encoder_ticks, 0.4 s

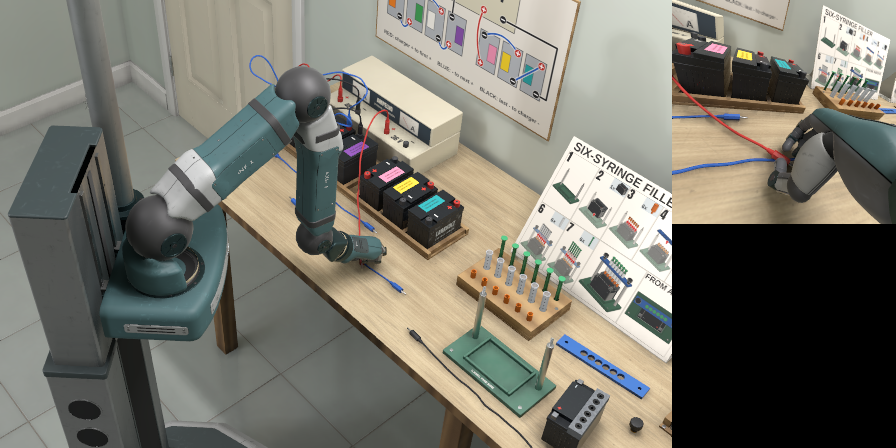R joints -38 55 127 -47 36, 419 325 788, -4 41 -91, 99 16 3, 6, tips 18 32 106, 18 62 108, 6 43 74. Torso joints 677. Base. Camera 400 -1094 2226, -2 73 -68, 100 5 2
1621,2671,3495,1511,2459,6,18,32,106,18,62,108,6,43,74,677,0,0,2048

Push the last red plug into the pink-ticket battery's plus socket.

1615,2694,3480,1500,2460,0,18,34,106,18,57,108,6,43,75,677,0,0,2048
